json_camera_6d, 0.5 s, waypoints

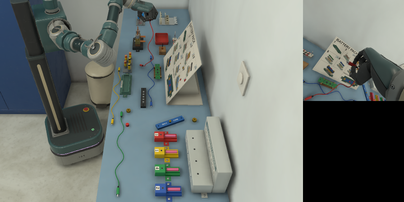R -3 -412 1462, 31 69 66, 95 -22 -21, 0, tips 17 37 105, 19 57 108, 6 45 62, -10 43 56, -22 42 51. Base. Camera 1040, 1 -72 -69
{"arm": {"position": [-0.003, -0.412, 1.462], "rotation": [0.004, -0.691, 0.723, 0.952, -0.218, -0.214], "gripper": 0.000, "thumb": [0.017, 0.037, 0.105], "index": [0.019, 0.057, 0.108], "middle": [0.006, 0.045, 0.062], "ring": [-0.010, 0.043, 0.056], "little": [-0.022, 0.042, 0.051]}, "base": [0.000, 0.000, 0.000]}

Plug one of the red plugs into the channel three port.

{"arm": {"position": [-0.086, -0.391, 1.439], "rotation": [0.005, -0.689, 0.724, 0.954, -0.213, -0.210], "gripper": 0.000, "thumb": [0.022, 0.062, 0.086], "index": [0.026, 0.029, 0.083], "middle": [0.006, 0.044, 0.063], "ring": [-0.011, 0.042, 0.056], "little": [-0.022, 0.042, 0.051]}, "base": [0.000, 0.000, 0.000]}
